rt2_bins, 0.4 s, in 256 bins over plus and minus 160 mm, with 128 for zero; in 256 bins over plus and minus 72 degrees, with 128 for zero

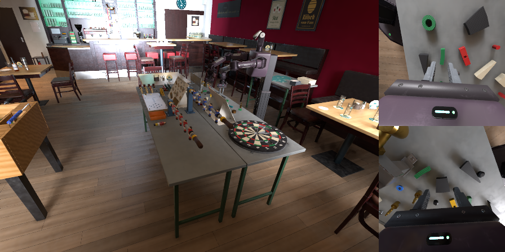R 584 -209 91, 0 0 -100, -99 16 0, 62. L 438 22 92, 0 0 -100, 92 39 0, 30. Base. Camera 755 2265 852, 3 -87 -50, -100 -5 2

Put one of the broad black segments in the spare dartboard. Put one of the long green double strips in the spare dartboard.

0 129 135 86 128 128 128 108 130 129 86 127 128 129 185 128 128 128
